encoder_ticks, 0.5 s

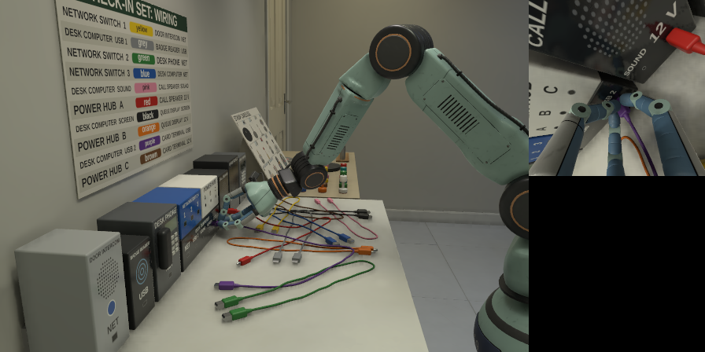R joints 25 27 109 -57 -40 -141, 614 -164 37, 85 15 -50, -50 -4 -86, 7, tips 0 -3 143, 15 5 145, -16 5 144. Torso joints 115. Base. Camera 317 822 381, 18 -96 -22, -98 -18 -1
2338,2352,3292,1396,1594,439,7,0,-3,143,15,5,145,-16,5,144,115,0,0,2048

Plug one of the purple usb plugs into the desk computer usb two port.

2337,2353,3290,1395,1594,440,34,0,-25,146,21,12,147,-21,12,146,115,0,0,2048
